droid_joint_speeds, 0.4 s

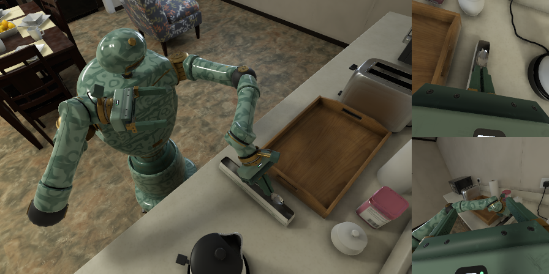R joints 101 40 -34 133 -132 77 24, 436 -48 369, 58 81 -7, 81 -59 -1, 110. L joints 113 19 -92 76 -140 86 36, 721 92 87, 63 0 -77, 0 -100 0, 4. Torso joints 215. Camera 852 -239 796, -48 38 -79, 68 73 -6

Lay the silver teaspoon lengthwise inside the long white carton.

[0.00, 0.00, 0.00, 0.00, 0.00, 0.00, 0.00, 0.00, -0.02, -0.01, 0.01, -0.05, 0.05, -0.01, -0.06, 1.00, 0.000]
